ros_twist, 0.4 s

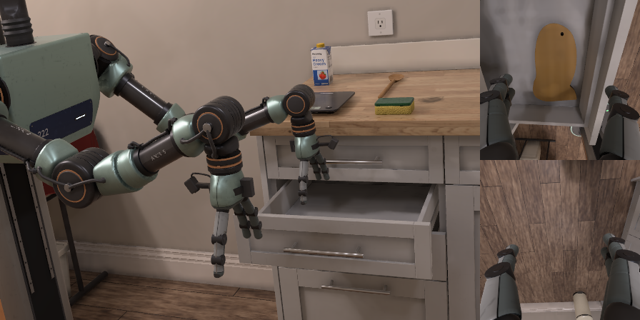R 656 -238 872, 0 0 -100, 0 100 0, 126, tips 0 -75 146, 12 74 147, -12 74 147. L 610 332 765, 6 3 -100, -1 -100 -3, 126, tips 0 80 143, 12 -79 144, -12 -79 144. Camera 1132 -1160 1362, -41 86 -30, 91 40 -12

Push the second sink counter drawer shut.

right_twist: {linear: {x: 0.000, y: 0.000, z: 0.000}, angular: {x: 0.00, y: 0.00, z: 0.00}}
right_gripper: {position: 0.126}
right_thumb: {thumb_x: 0.000, thumb_y: 0.000, thumb_z: 0.000}
right_index: {index_x: 0.000, index_y: 0.000, index_z: 0.000}
right_middle: {middle_x: 0.000, middle_y: 0.000, middle_z: 0.000}
left_twist: {linear: {x: -0.003, y: -0.053, z: 0.002}, angular: {x: 0.03, y: 0.04, z: -0.18}}
left_gripper: {position: 0.126}
left_thumb: {thumb_x: 0.000, thumb_y: 0.000, thumb_z: 0.000}
left_index: {index_x: 0.000, index_y: 0.000, index_z: 0.000}
left_middle: {middle_x: 0.000, middle_y: 0.000, middle_z: 0.000}
